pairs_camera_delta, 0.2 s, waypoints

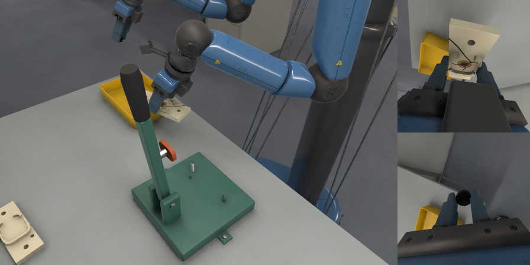R -274 -333 1066, -45 68 58, 34 -47 82, 27. L -99 -82 812, -39 50 77, -53 56 -64, 55. Base. Camera 590, 1 -75 -66

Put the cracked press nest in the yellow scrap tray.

R: position x=+0 y=+0 z=-1 rotation rx=+0.1 ry=+0.0 rz=+0.0 grip=-3 | L: position x=+1 y=+0 z=-1 rotation rx=+0.1 ry=-0.1 rz=+0.1 grip=-10 | base forward=+19 left=+6 turn_left=-6.4
